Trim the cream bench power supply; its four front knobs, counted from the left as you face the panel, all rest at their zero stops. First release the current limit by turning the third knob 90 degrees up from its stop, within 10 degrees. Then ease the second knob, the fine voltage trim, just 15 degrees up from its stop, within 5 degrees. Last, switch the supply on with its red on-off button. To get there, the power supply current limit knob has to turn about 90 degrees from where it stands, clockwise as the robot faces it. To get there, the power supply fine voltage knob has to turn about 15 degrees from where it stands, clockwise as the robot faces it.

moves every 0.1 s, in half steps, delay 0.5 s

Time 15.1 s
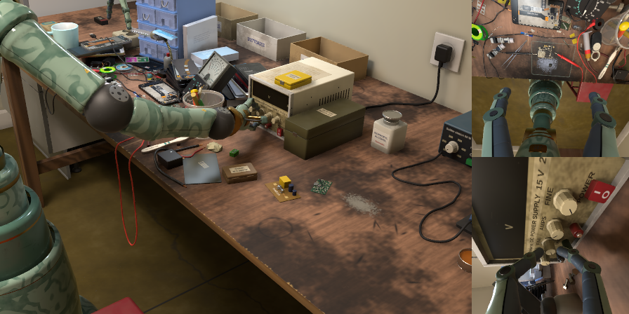C530 R518641553550526583507594466014t500487596i500512596e449606484 L438595578497600498560500420083t500550596i500451597e394577614

R520512472465498476500
R524512473468498479500
R526510478474498481500
R525508484477498484500
R517506492486498490500
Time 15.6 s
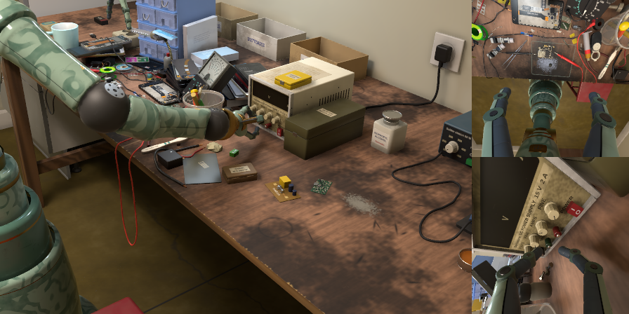C530 R518644545553537576524580445017t500486596i500514596e449602476 L438595578497600498560500420083t500550596i500451597e394577614

R511502499493500496500
hold
hold
hold
hold
